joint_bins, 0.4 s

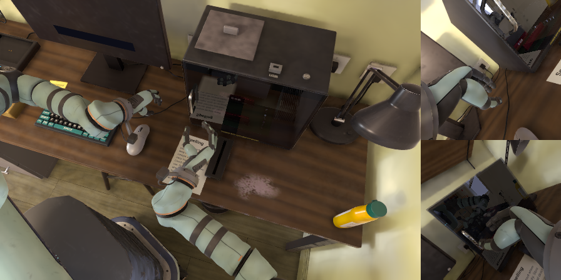R joints 64 45 -81 124 -14 -91 -148, 517 -4 176, 55 83 -2, 83 -55 0, 30, tips 12 18 104, 18 61 106, 4 61 105. L joints 45 54 -51 132 29 -105 113, 515 176 81, 35 4 -94, -93 -10 -35, 22, tips 13 -22 105, 17 -56 105, 3 -56 105. Torso joints 115. Camera 304 -248 789, 31 29 -90, 68 -74 0

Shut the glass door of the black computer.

done
